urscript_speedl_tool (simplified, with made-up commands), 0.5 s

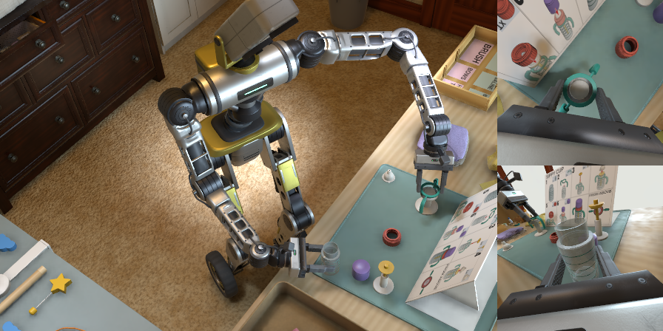R 109 1562 970, 99 16 -2, -2 -1 -100, 55. L 437 1525 1185, -6 91 -42, -99 0 14, 59. Base. Camera 2360, -6 75 65, 100 8 0

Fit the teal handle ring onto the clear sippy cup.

right: speedl(in_tool([0.000, 0.000, 0.000, 0.00, 0.00, 0.00]), a=5)
right: rq_move(151)
left: speedl(in_tool([0.142, 0.100, -0.090, 0.11, 0.00, -0.25]), a=5)
left: rq_move(132)
set_base([0.000, 0.000, 0.000])
